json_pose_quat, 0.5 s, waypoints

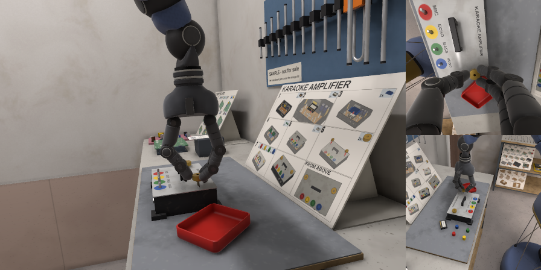R 631 -150 96, 0 0 -100, 89 -46 0, 13, tips 0 -19 176, 15 16 178, -15 16 178. Base. Camera 419 -614 252, 45 88 -16, 88 -46 -7
{"arm": {"position": [0.631, -0.150, 0.096], "rotation": [0.001, -0.854, -0.520, -0.001], "gripper": 0.013, "thumb": [0.000, -0.019, 0.176], "index": [0.015, 0.016, 0.178], "middle": [-0.015, 0.016, 0.178]}, "base": [0.000, 0.000, 0.000]}

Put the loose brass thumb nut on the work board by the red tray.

{"arm": {"position": [0.601, -0.162, 0.111], "rotation": [0.003, -0.967, -0.254, -0.002], "gripper": 0.000, "thumb": [0.000, -0.013, 0.174], "index": [0.015, 0.011, 0.176], "middle": [-0.015, 0.012, 0.176]}}
